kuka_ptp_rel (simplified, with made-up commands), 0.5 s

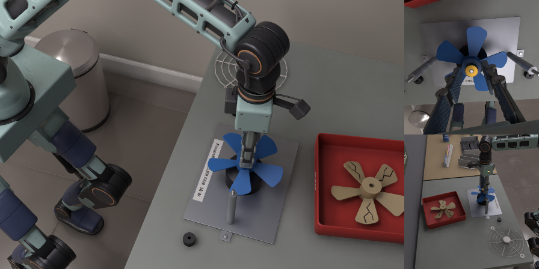R joints -38 42 -48 70 31 80 148, 598 114 118, -1 0 -100, 41 -91 0, 40. Torso joints 257. Base. Camera 822 -453 1018, -29 50 -82, 86 51 0

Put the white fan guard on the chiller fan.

PTP_REL {A1 0.08, A2 -5.41, A3 2.85, A4 -0.56, A5 -3.26, A6 1.07, A7 -14.59}
GRIP(60.0)
